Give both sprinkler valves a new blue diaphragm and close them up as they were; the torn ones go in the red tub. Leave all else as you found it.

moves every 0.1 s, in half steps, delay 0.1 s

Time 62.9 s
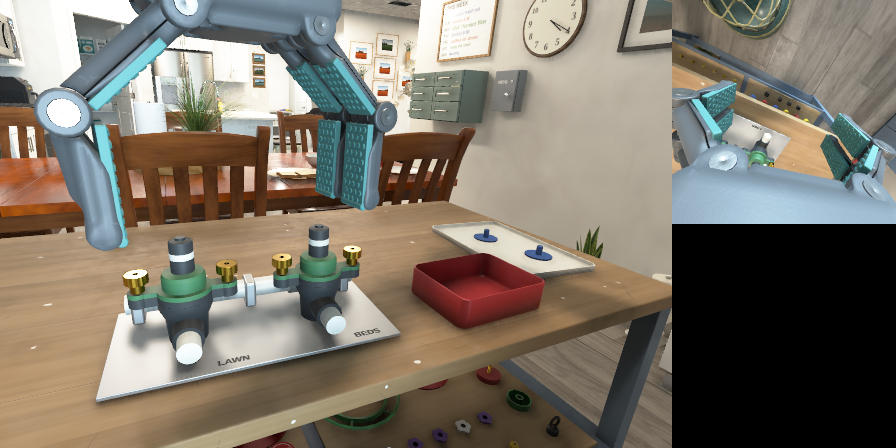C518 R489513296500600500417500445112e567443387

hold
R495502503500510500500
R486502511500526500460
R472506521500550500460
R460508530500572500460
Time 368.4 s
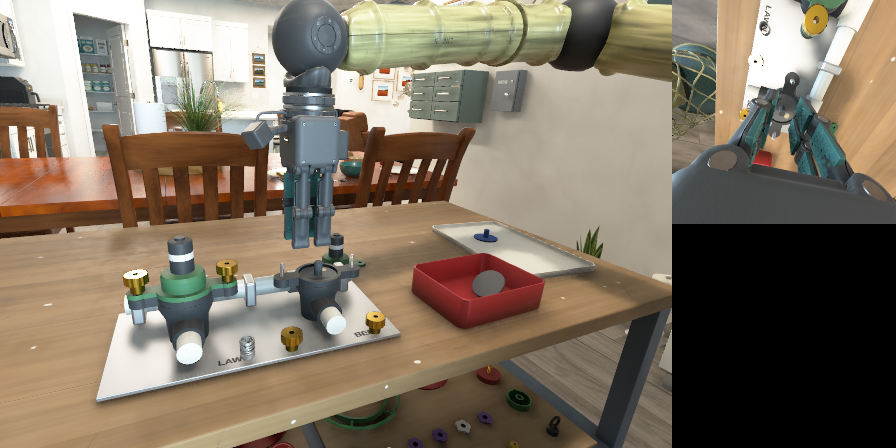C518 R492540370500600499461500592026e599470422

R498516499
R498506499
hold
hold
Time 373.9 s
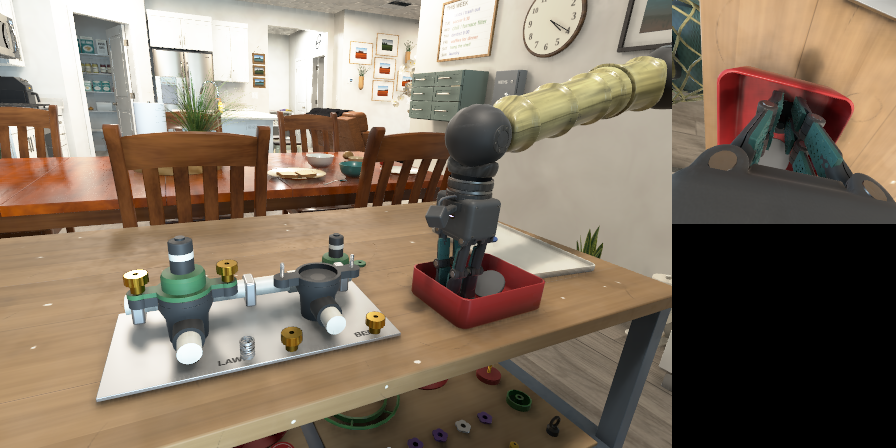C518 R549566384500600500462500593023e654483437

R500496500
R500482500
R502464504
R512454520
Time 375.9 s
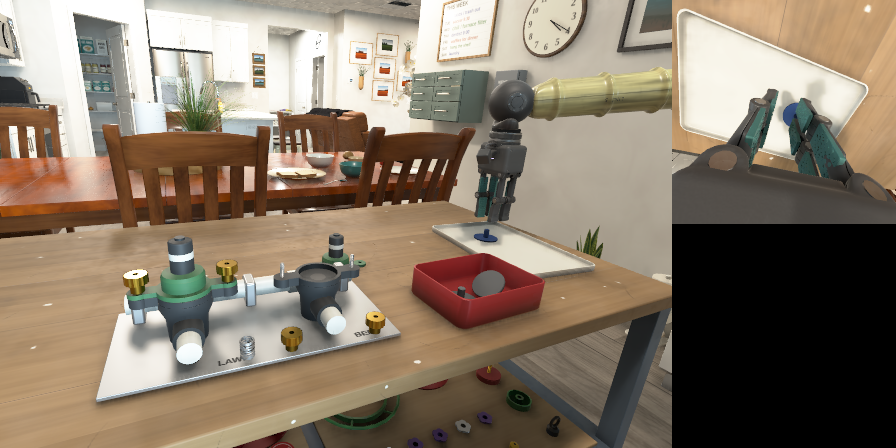C518 R590554454499600499462500593027e706483427

R519516536
R507526516
R500528503
R498518499e499512502
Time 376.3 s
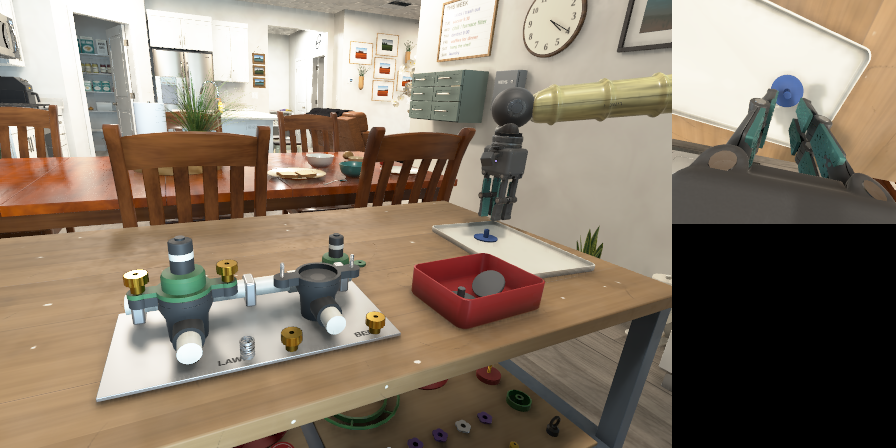C518 R595557464499600500462500593027e708484426

hold
hold
R497498497
hold
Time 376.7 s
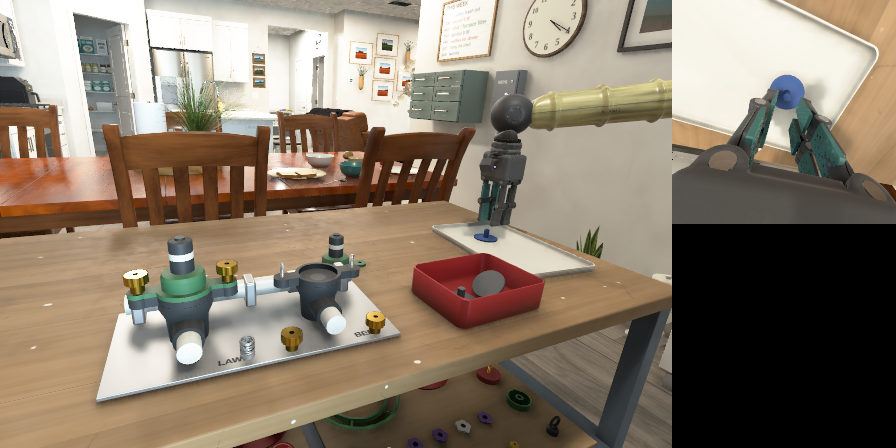C518 R595560464500600500462500593027e708486426

hold
hold
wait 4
R498514499
R500530500
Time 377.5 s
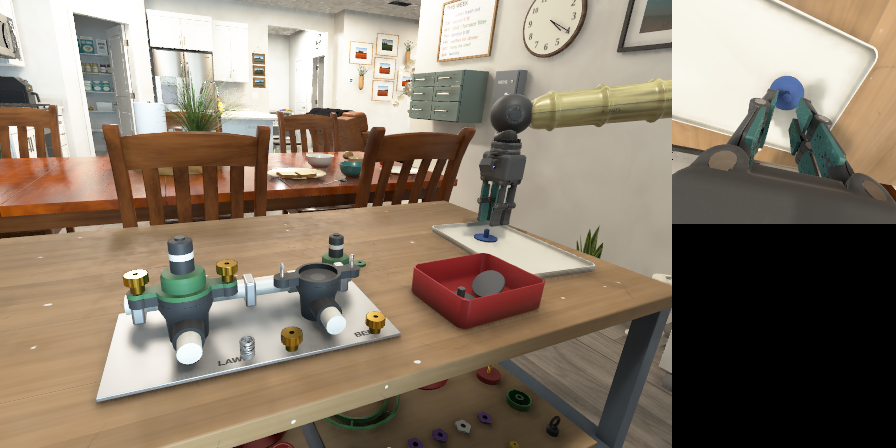C518 R595560464500600500462500593027e708486426

R502534501
R501526498
R500512497
R498502499
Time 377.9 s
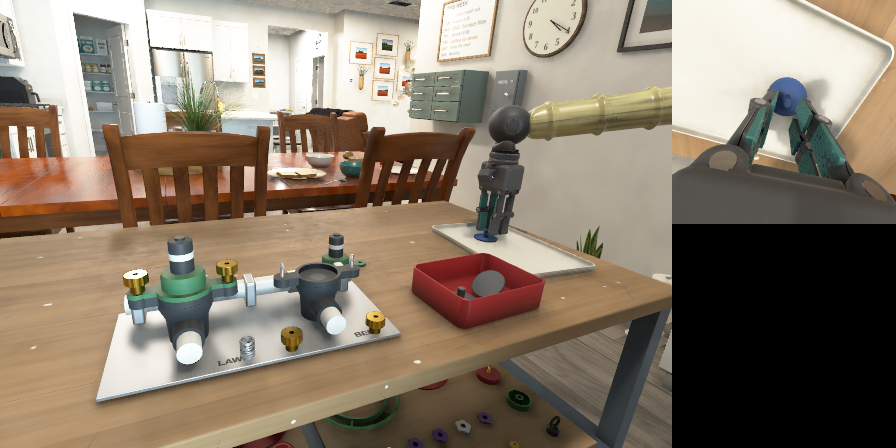C518 R595566464500600500462500593027e707487427

hold
R500500500500500500482
hold
hold
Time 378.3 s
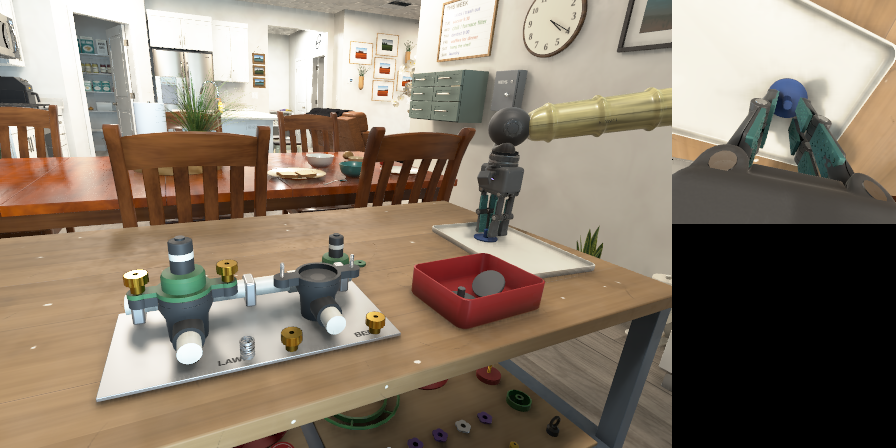C518 R595567464500600500462500593019e707488427

hold
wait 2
R498482499
R495462496
R481444482
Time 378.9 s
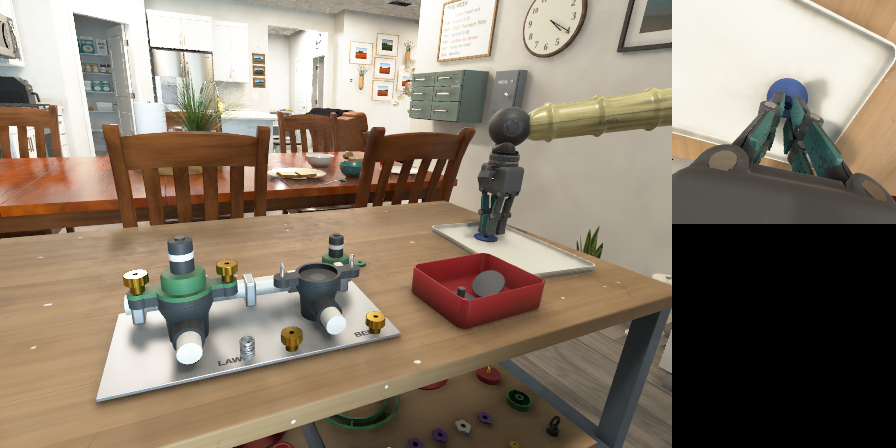C518 R595566464500600500462500593011e708487427

R465440464
R443450446e464482512
R428466434e449486518
R421482426e440486521
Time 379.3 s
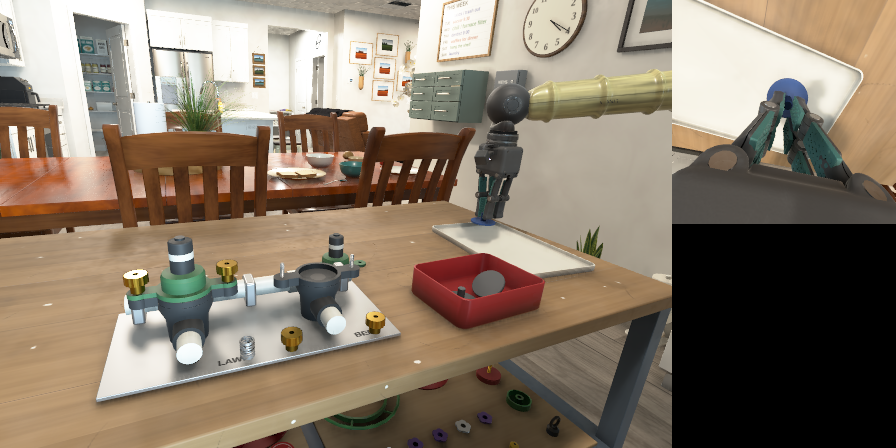C518 R588554457499600500462500593011e704483428

R421486426e435486520
R422486424e431488519
R421486423
R421488423
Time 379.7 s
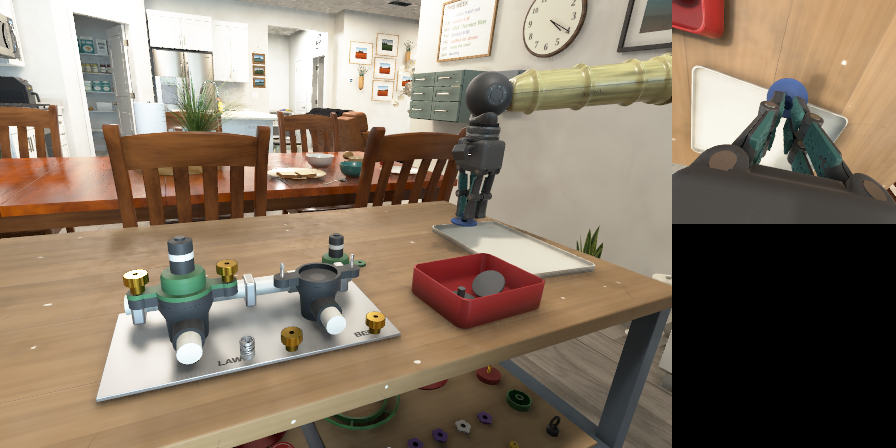C518 R571551441500600500462500593011e690480432

R421488426
R421486426e416490512
R422486424
R422488424
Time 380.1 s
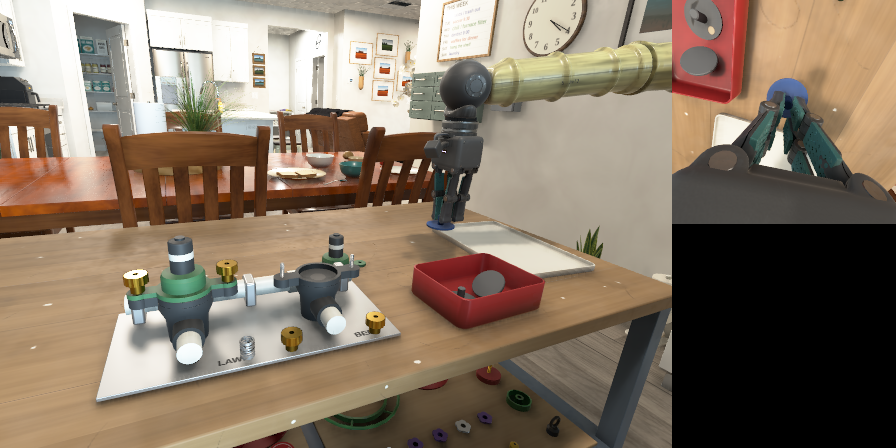C518 R554548425500600500462500593011e673476435

R421486426
R421488426e406488499
R422488424e406492496
R424488426e407490491
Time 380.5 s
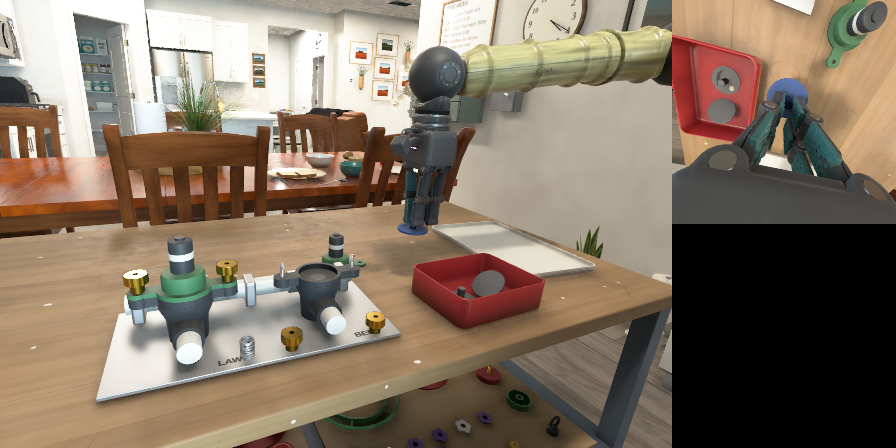C518 R537545409500600500462500593011e653472436

R421486426e405488487
R421486426e401488482
R421488426e404490479
R421488426e406490476
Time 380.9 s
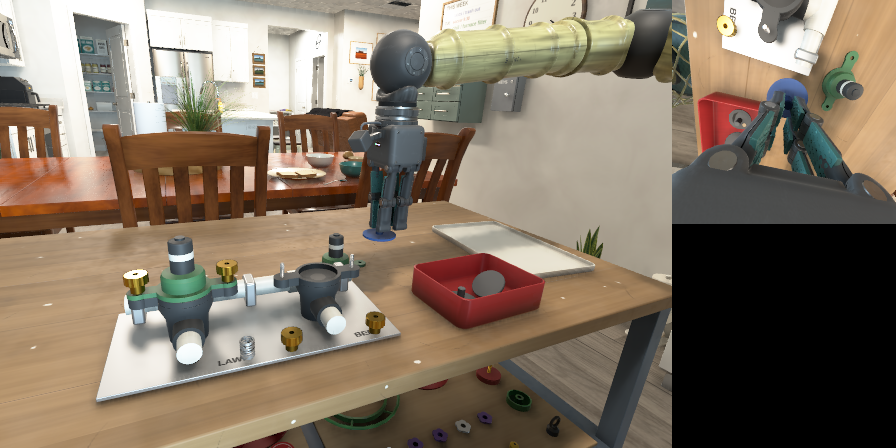C518 R520543393500600500462500593011e632470433

R424490426e409492473
R432494432e417494472
R443502443e430500475
R465514467
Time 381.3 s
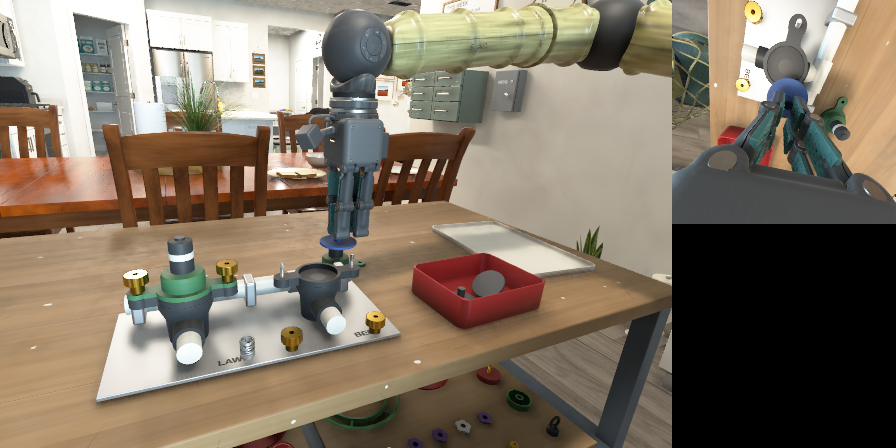C518 R504541377500600500462500593011e612468427

R484524485
R495524496
R498518499
R500514500
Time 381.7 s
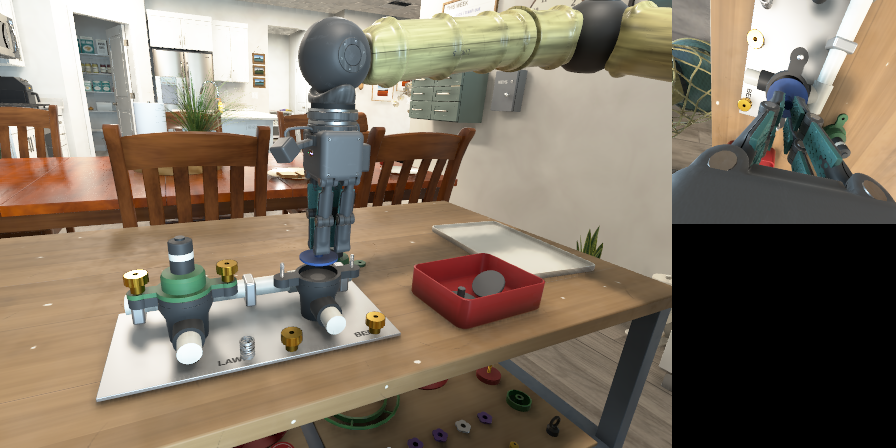C518 R499545373500600500462500593011e605470425

R501510498
R502506501
R500502500
hold
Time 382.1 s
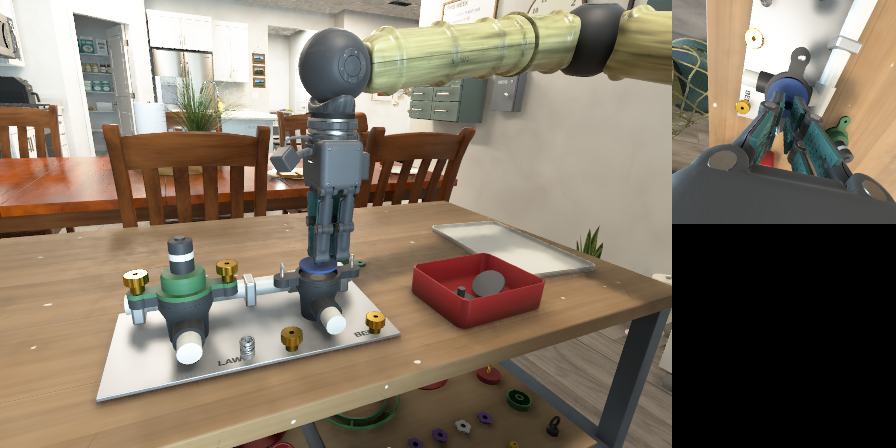C518 R499547373500600500462500593011e605471425

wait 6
R502500501
hold
hold
hold
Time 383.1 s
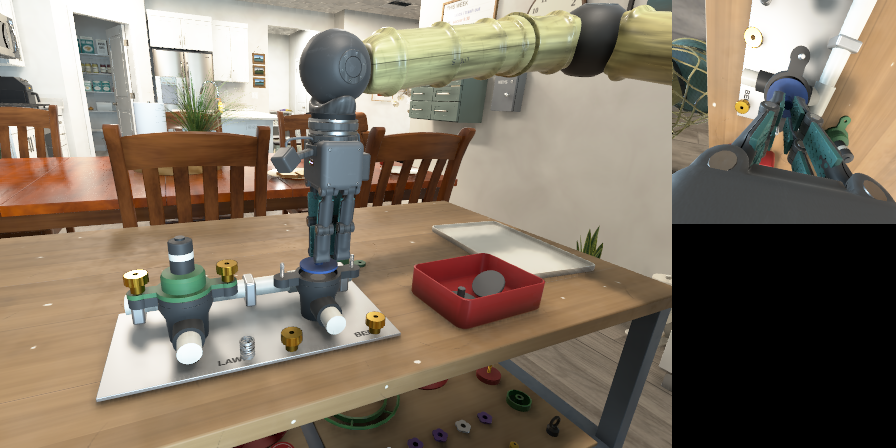C518 R499547373500600500462500593011e606471425

hold
R498502499
R498506499
R498510499
R500510500
R500510500
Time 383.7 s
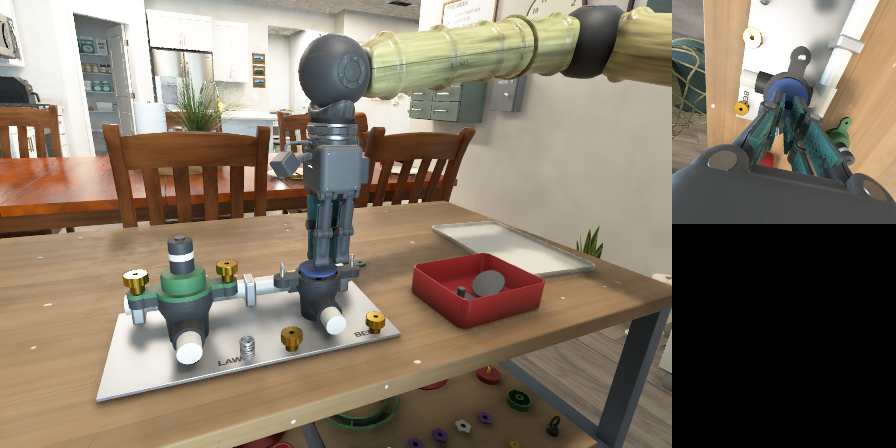C518 R499549373500600500462500593011e605472425

R501510498
R501510498
R500506500
hold
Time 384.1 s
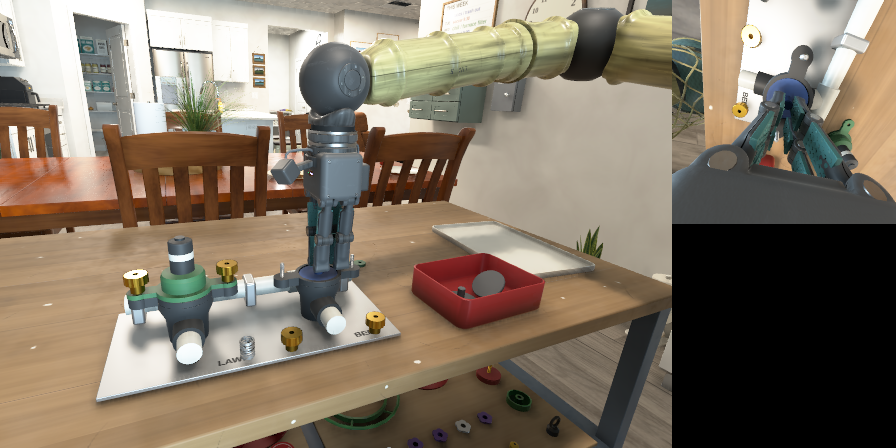C518 R499551373500600500462500593011e605473425

R500500500
hold
hold
R500500500500500500513
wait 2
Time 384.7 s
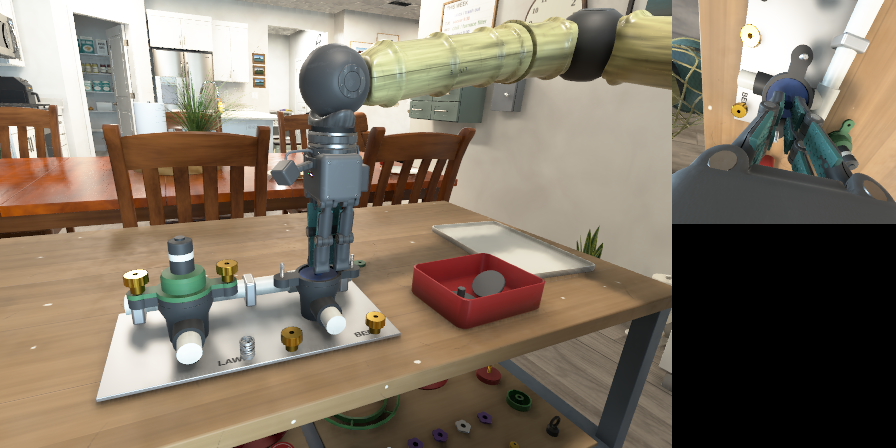C518 R499551373500600500462500593017e605473425

hold
R500492497
R500476497
R492464491500498500506
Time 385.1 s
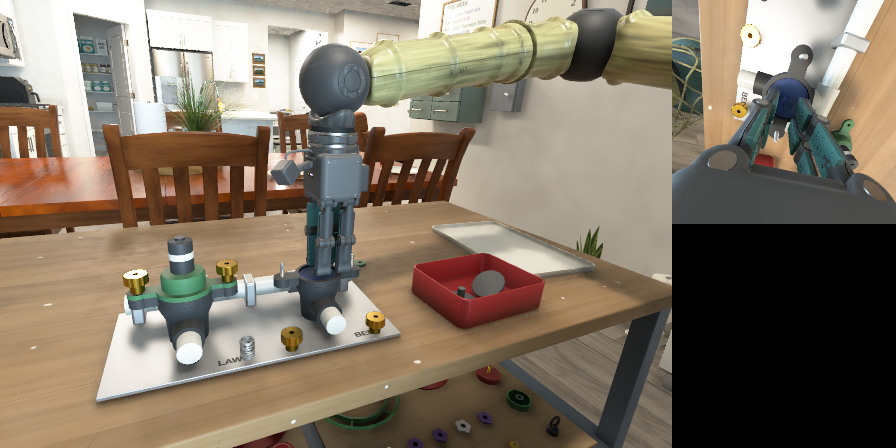C518 R499550373500600500462500593024e605473425

R479464478500494500500
R463476457500490500500
R446490436500486500500e434500467
R437500426501484498500e422508460
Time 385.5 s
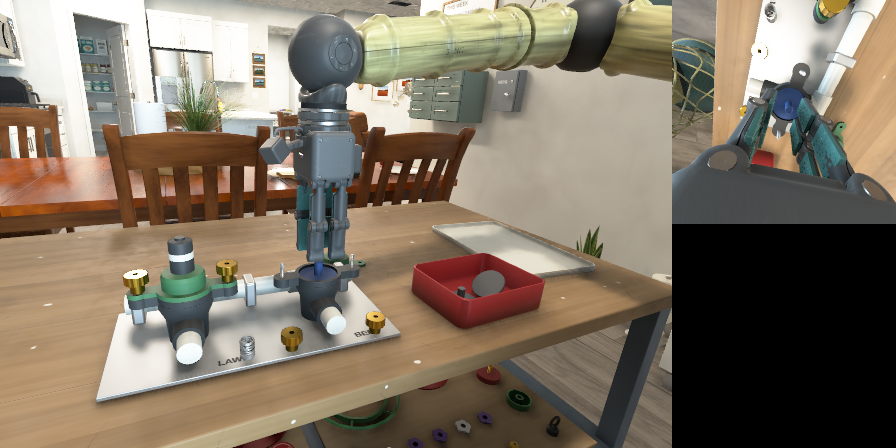C518 R495544368500600500458500591030e600469422

R436506423500484500500e418510455
R440514428500484500500e427512456
R446524436500486500500e433520459
R459538452499490502500
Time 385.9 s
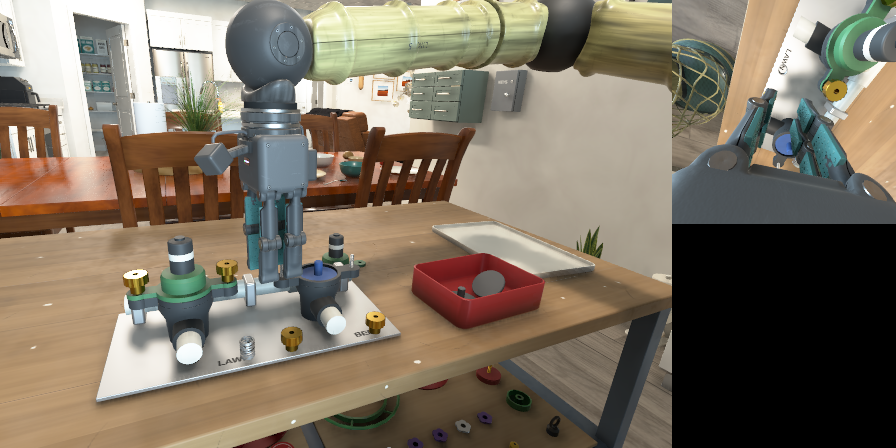C518 R481545352501600500448500585030e583471413

R479550475499494502500
R495550493
R501542498
R500526500
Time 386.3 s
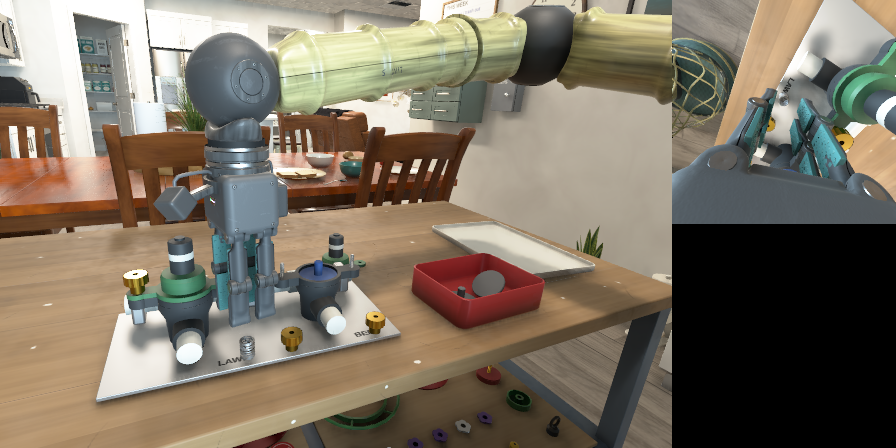C518 R476554346501600500444501583030e576477409

R500512500
hold
hold
hold
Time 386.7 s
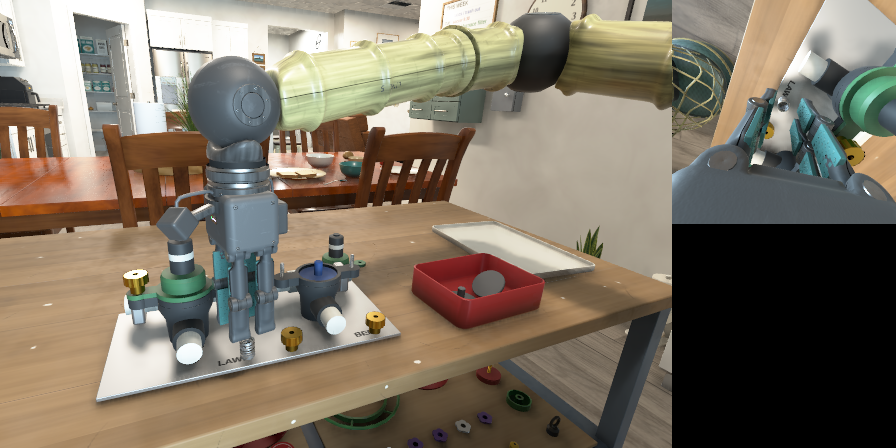C518 R476558346500600500444501583030e575479409

hold
R501516498
R501534498
R500538500
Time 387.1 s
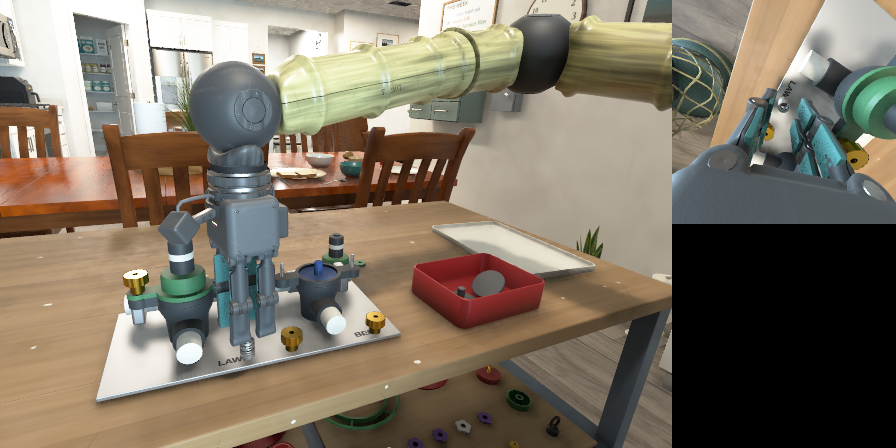C518 R476560346500600500444501583030e575479409

R499530502
R500516500
R501506498
hold
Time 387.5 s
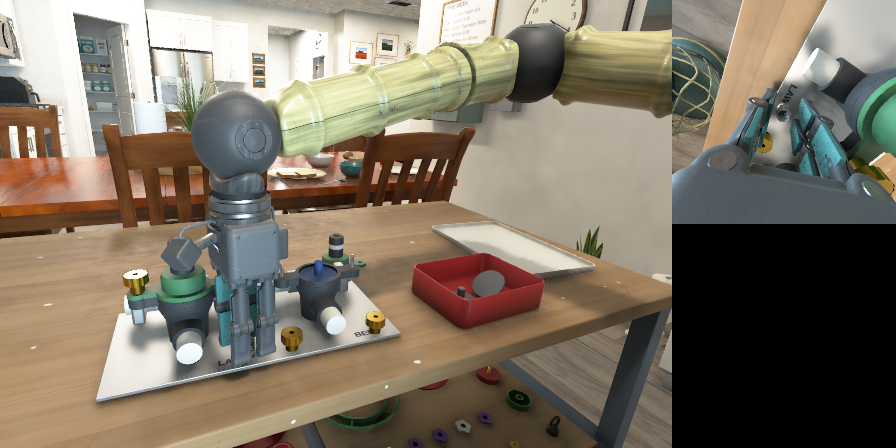C518 R476566346500600500444500583030e575483409

R500500500500500500481
hold
hold
hold
hold
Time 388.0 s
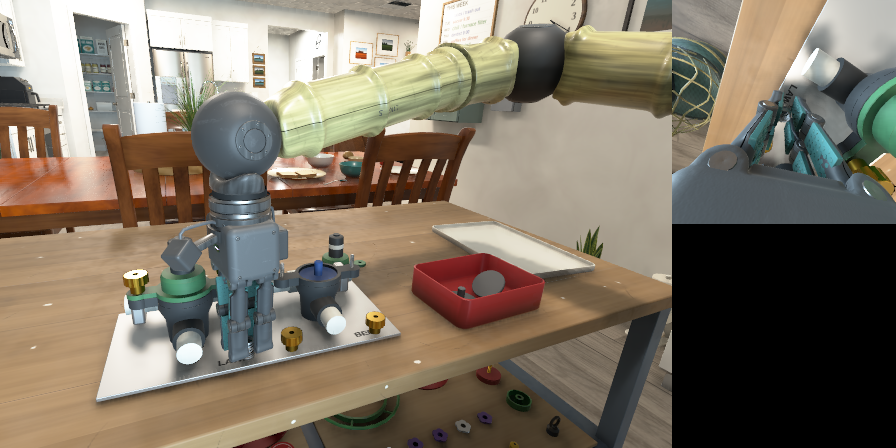C518 R476566346500600500444501583014e575483409

hold
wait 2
R501482498
R502462501
R507438508502502501500
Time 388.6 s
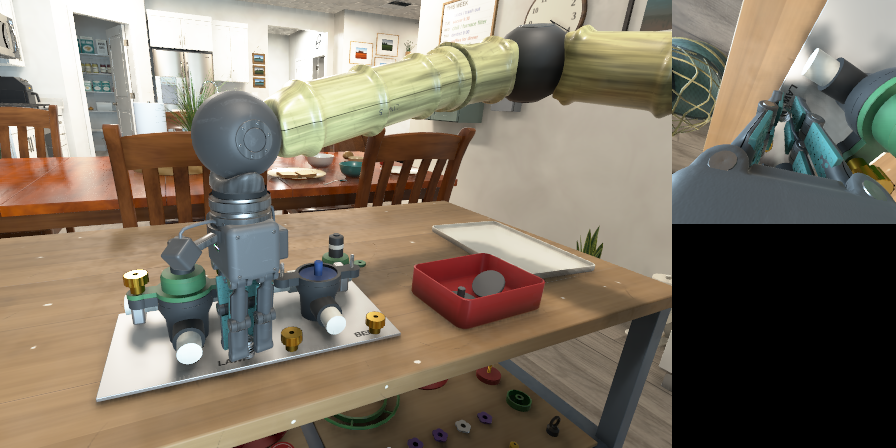C518 R476565346500600500444501583014e575482409

R513422518502504501500
R528422538500510500500
R543434558498514499500e561468536
R556450571498516499500e573478543
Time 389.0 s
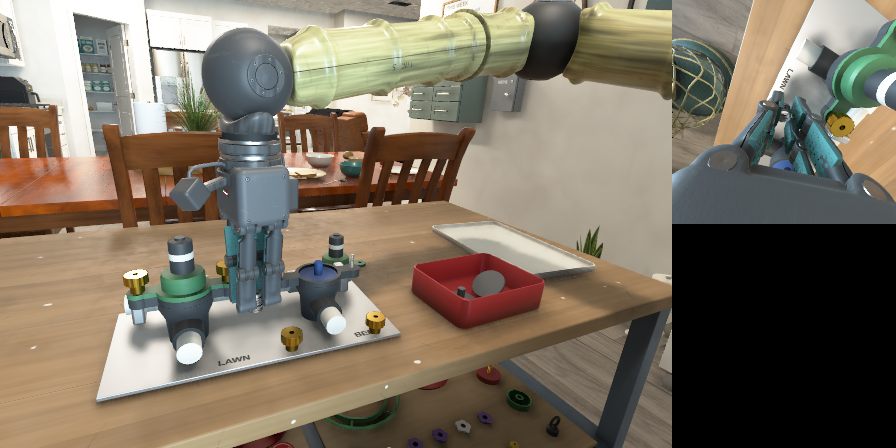C518 R479550350500600500447500585014e581473411

R559462576501518498500e577480542
R554472570501516498500
R545480559500514500500
R530494542500510500500
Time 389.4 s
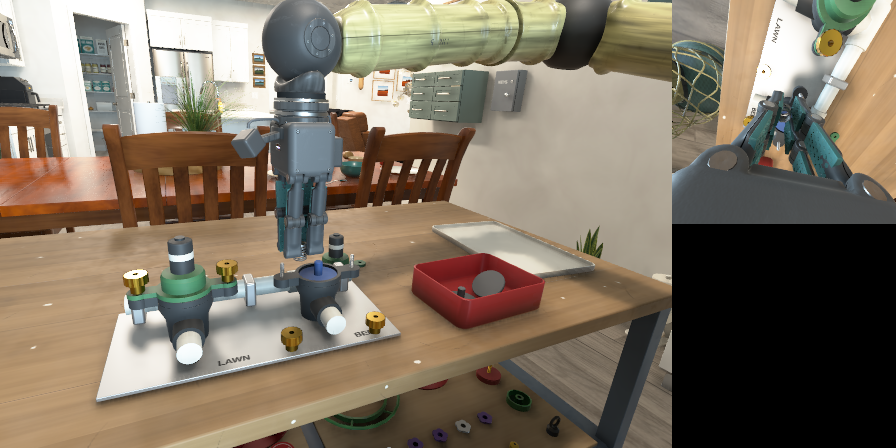C518 R491541365500600500457500590014e597469420

R517508524
R505514507501502498500
R500514500
R500512500
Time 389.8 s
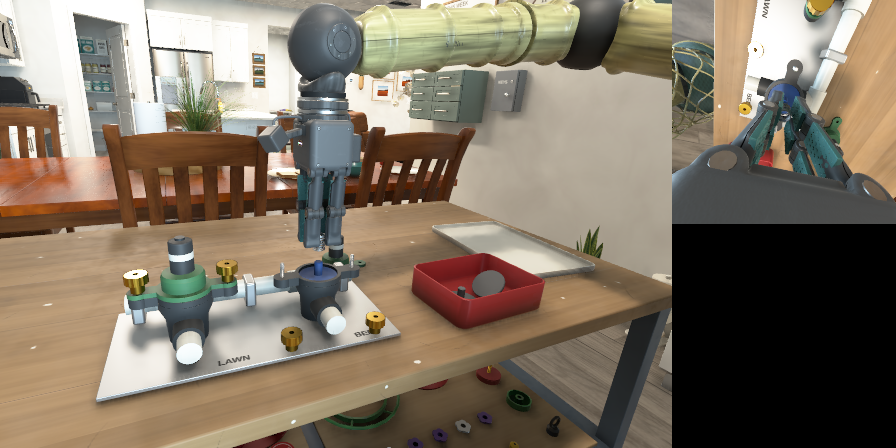C518 R496541371500600500462500592014e603468423

R500510500
R500506500
hold
hold
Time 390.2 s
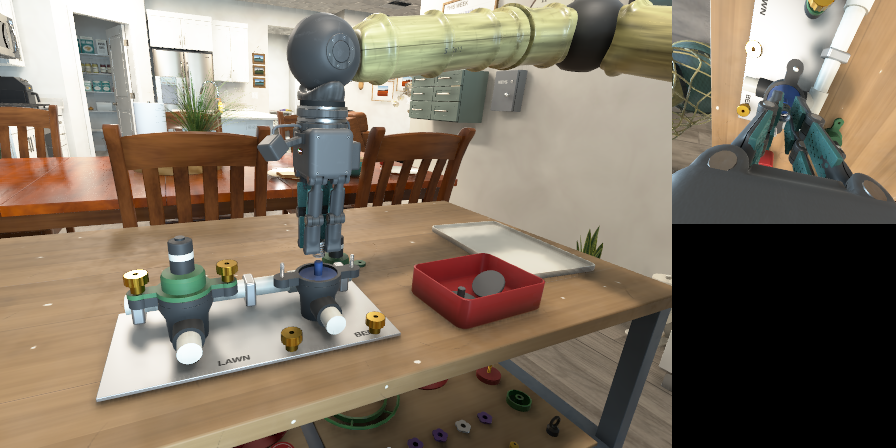C518 R496543372500600500462500593014e602469423

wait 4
R500502500
R500504500
R498506499498500499500
R498508499
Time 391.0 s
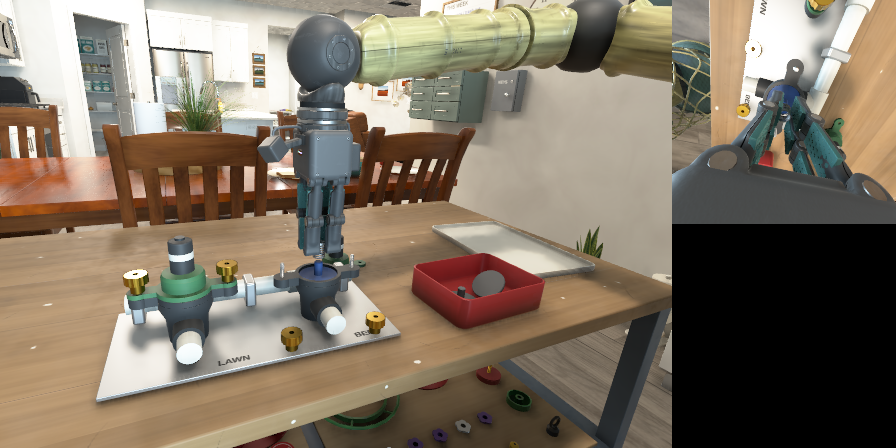C518 R496544372500600500462500593014e602469423

R500510500
R500510500
R501508498
R501508498
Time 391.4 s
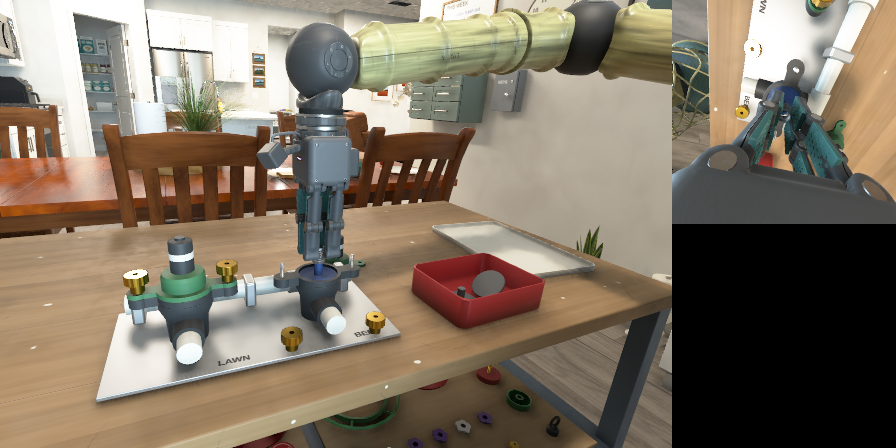C518 R496546372500600500462500593014e602471423

R500510500
R500510500
R498508499
R498508499
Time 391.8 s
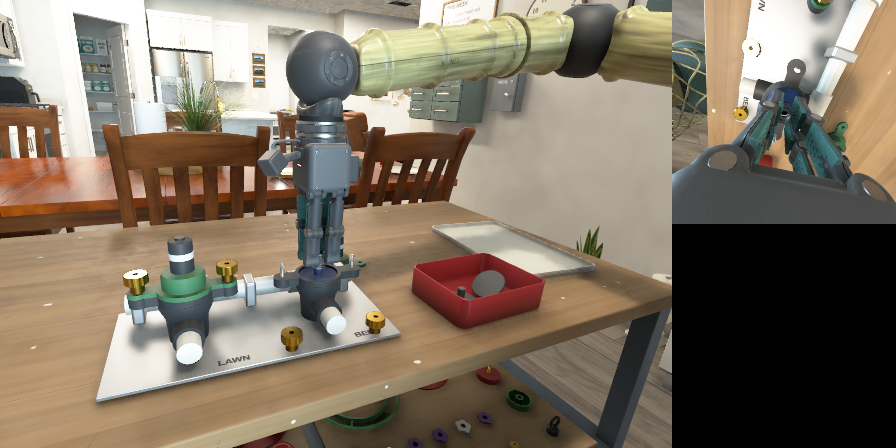C518 R496548372500600500462500593014e602472424

R500510500
R500510500
R500506500
hold
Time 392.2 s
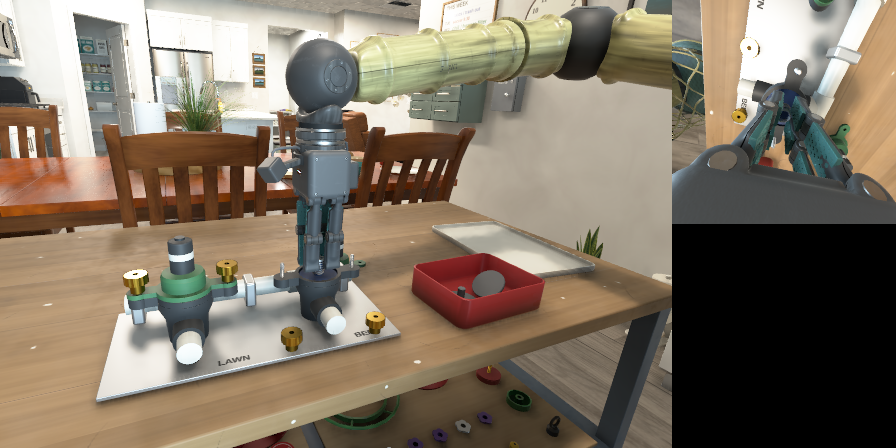C518 R496550372500600500462500593014e602473424

R501500498
hold
R500500500
hold
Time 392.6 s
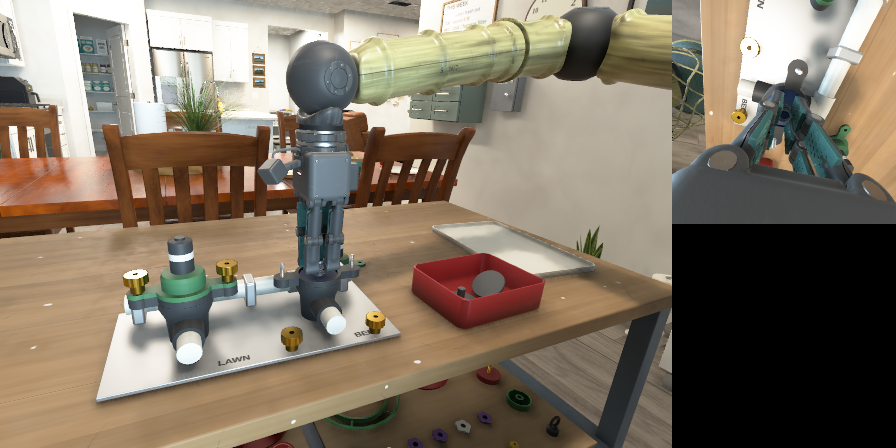C518 R496550372500600500462500593014e602473424

R500500500500500500514
hold
hold
hold
R500492500
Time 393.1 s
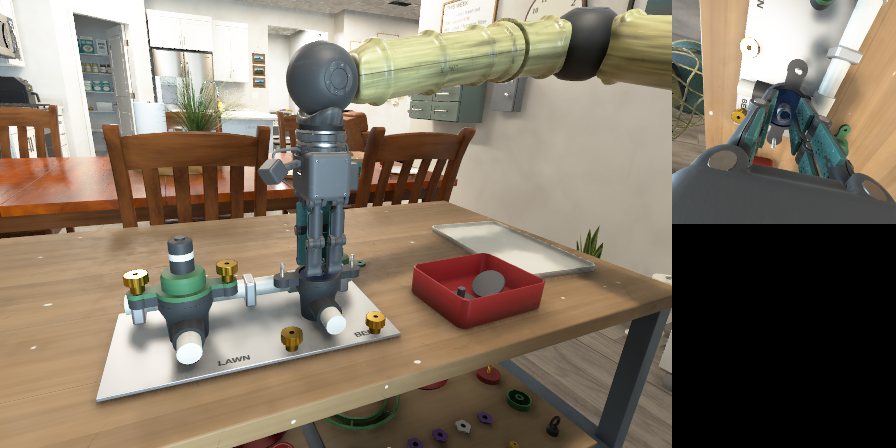C518 R496550372500600500462500593028e602473424

R500476500
R501468511
R505472532
R508482560500500500516
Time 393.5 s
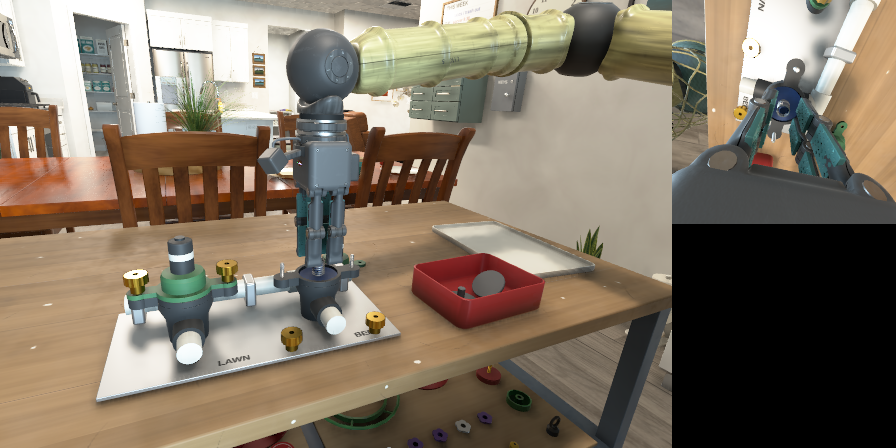C518 R496546373500600500462500593028e603471424

R514490588e545508521
R514496604e546514522
R516500608e548514521
R515502605
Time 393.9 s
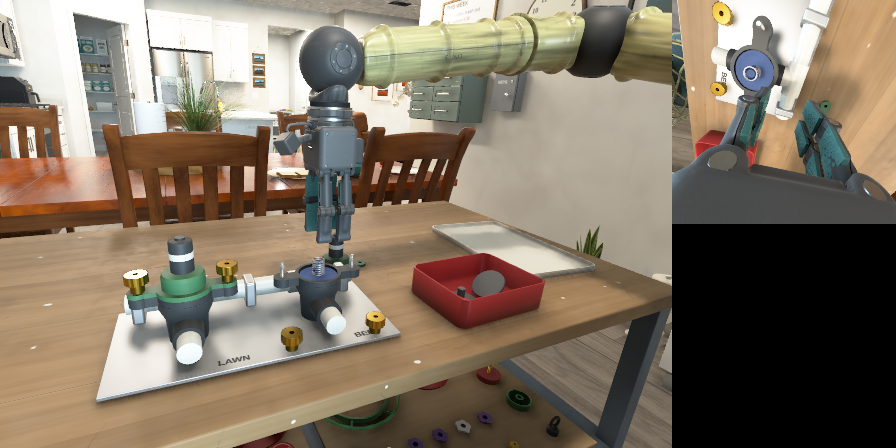C518 R498544390500600500462500593044e611471427

R514504601
R512508584
R509516556
R506524531
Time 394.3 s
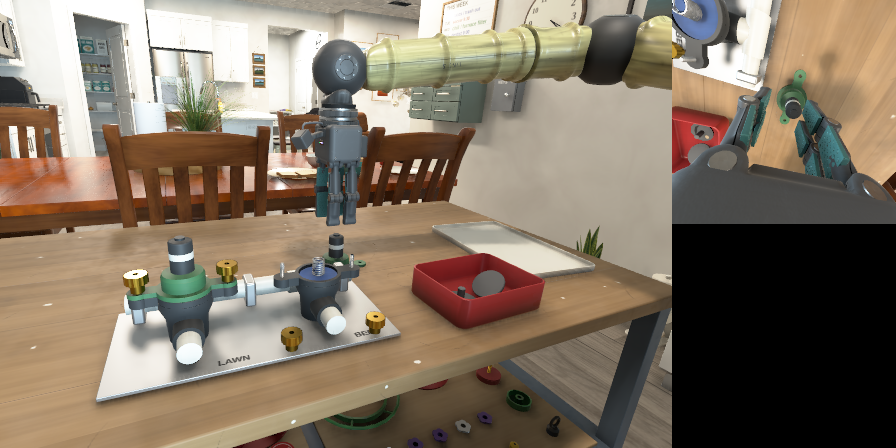C518 R501545411500600499462501593044e619474430

R502530510
R499526502
hold
hold
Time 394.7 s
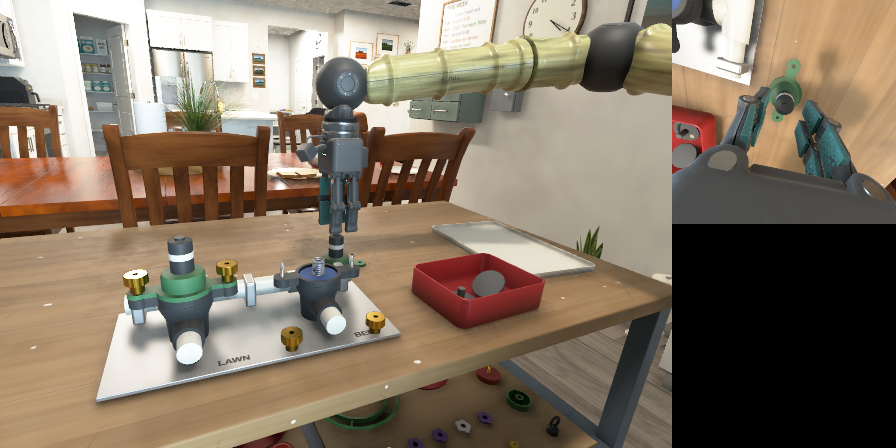C518 R502550415500600500462501593044e620477431

hold
hold
hold
R501514498
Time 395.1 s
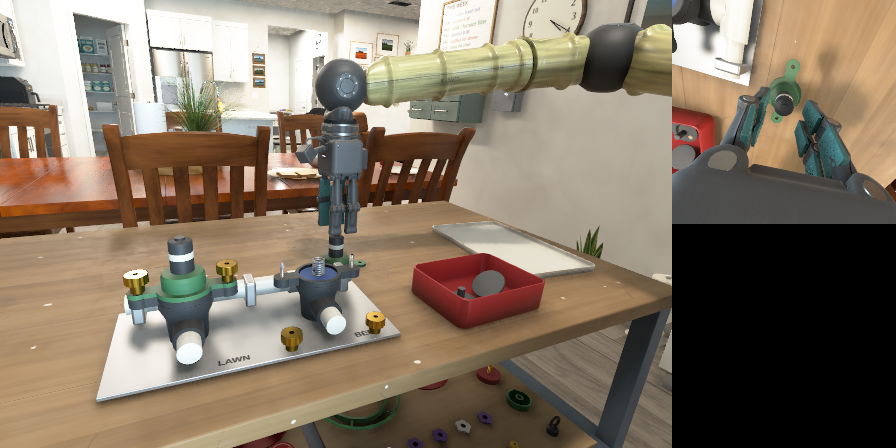C518 R502551415500600500462500593044e619477431

R501528498
R500538500
R500538500
R501532498
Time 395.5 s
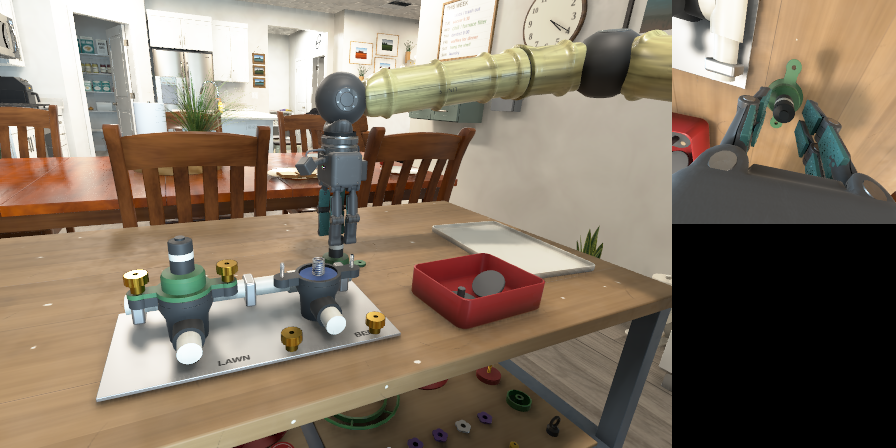C518 R502557415500600500462500593044e619479431

R500522500
R500510500
hold
R498500499500500500476
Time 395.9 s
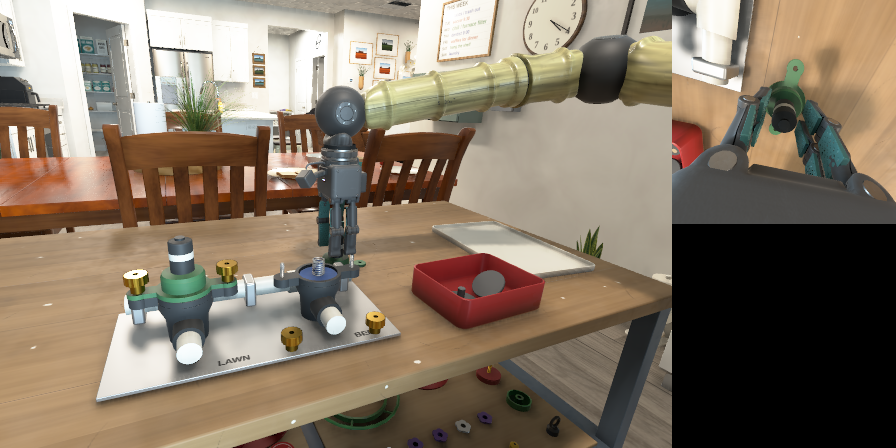C518 R502561415500600500462500593044e619481432

hold
R500500500
hold
hold
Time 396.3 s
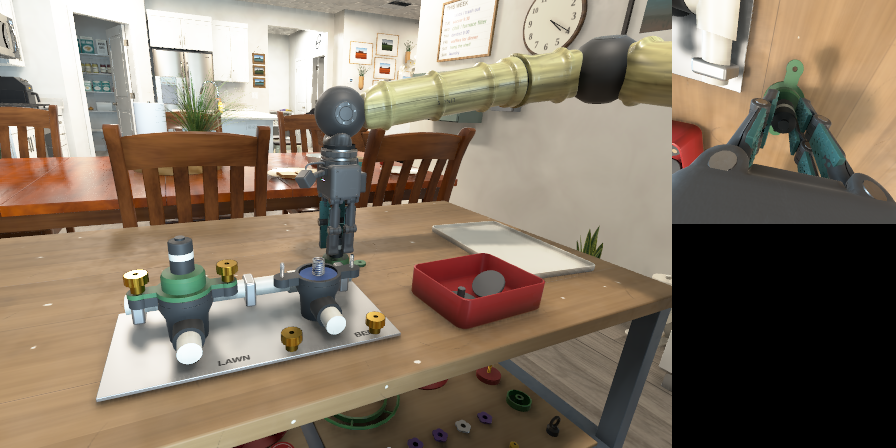C518 R502561415500600500462500593025e618482432

hold
R498482499
R498464496e503490500
R497440485
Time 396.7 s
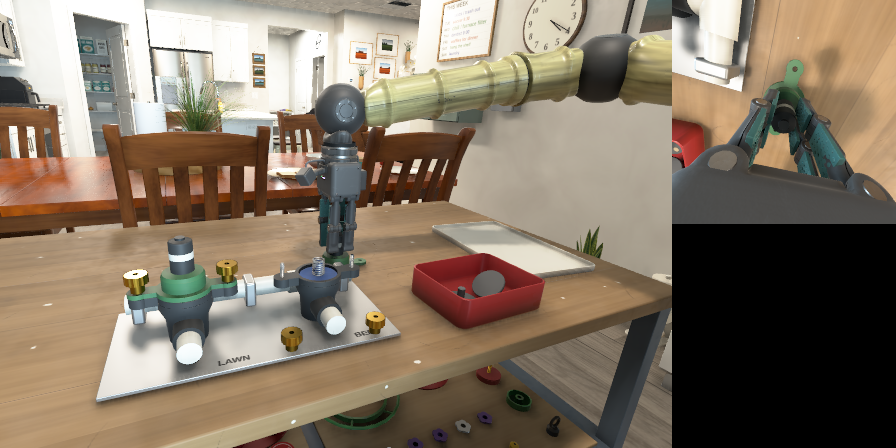C518 R502559415500600500462500593025e619481432

R497426469
R493426445
R489436422
R486452409
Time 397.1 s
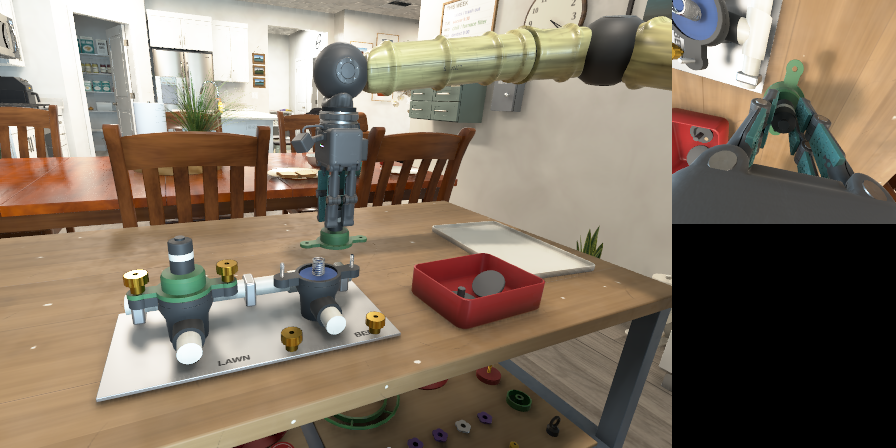C518 R501544406500600500462500593025e618474430

R484460405500500500500
R486464403
R487464405e462478480
R488470413e464484481
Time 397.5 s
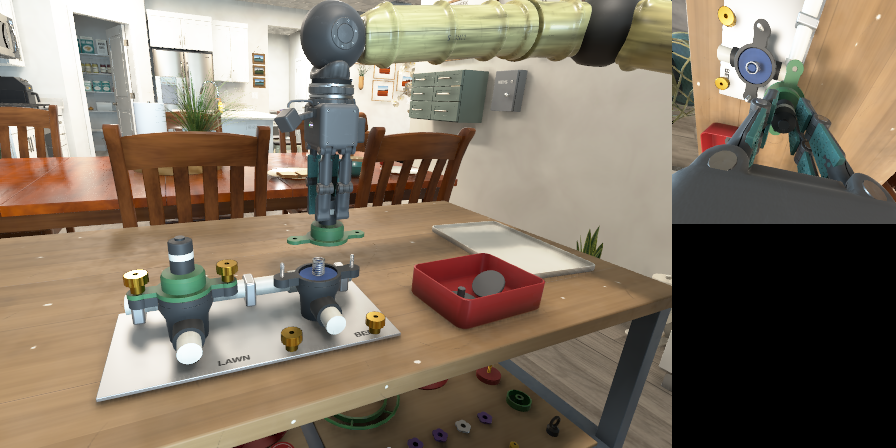C518 R498535386500600501462499593025e611466426

R489478427
R493492451
R497508472
R498514490
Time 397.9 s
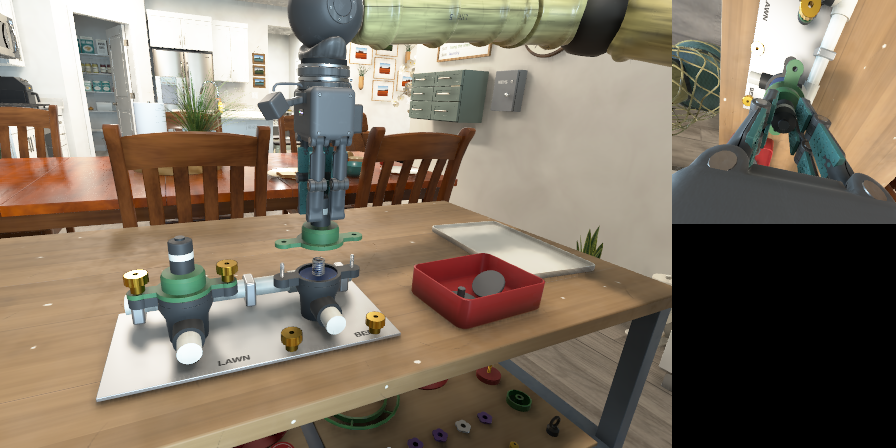C518 R496532372500600500462500593025e604463423

R498514499
R500510500
R501508498
R500504500
